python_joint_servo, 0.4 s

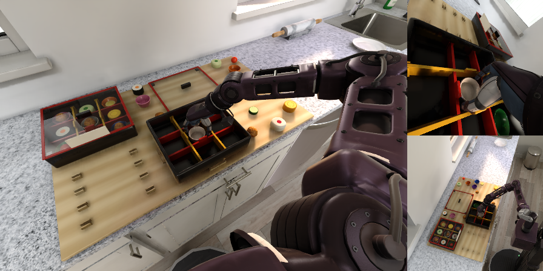R joints 101 71 -119 113 94 -35 -13, 449 -223 961, 0 0 -100, 64 77 0, 40, tips 13 3 105, 12 75 105, 6 36 59, -8 34 52, -18 34 47. Torso joints 705. Base. Camera 115 -43 1419, 53 -32 -79, -52 -85 0
arm.servo_j([1.755, 1.246, -2.073, 1.979, 1.639, -0.610, -0.235])
arm.gripper.move(0.040)
arm.move_thumb(0.013, 0.003, 0.105)
arm.move_index(0.012, 0.075, 0.105)
arm.move_middle(0.006, 0.036, 0.059)
arm.move_ring(-0.008, 0.034, 0.052)
arm.move_little(-0.018, 0.034, 0.047)
torso.move(0.705)
base.move(0.000, 0.000, 0.000)

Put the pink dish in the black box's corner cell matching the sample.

arm.servo_j([1.902, 1.258, -2.067, 2.042, 1.562, -0.715, 0.013])
arm.move_middle(0.006, 0.036, 0.062)
arm.move_ring(-0.008, 0.034, 0.055)
arm.move_little(-0.017, 0.033, 0.049)
